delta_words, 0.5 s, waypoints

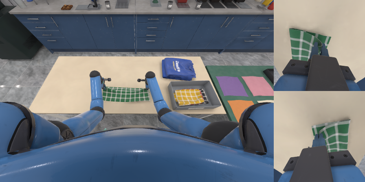R 104 800 454, 0 100 6, 0 6 -100, 2. L -328 799 460, 0 100 6, 0 -6 100, 13. Base. Head 0 62. Camera 863, 0 88 47, 100 0 0

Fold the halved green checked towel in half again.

R up 9 near 1 tipaway 0 close 2 L up 9 near 3 tipaway 0 close 7
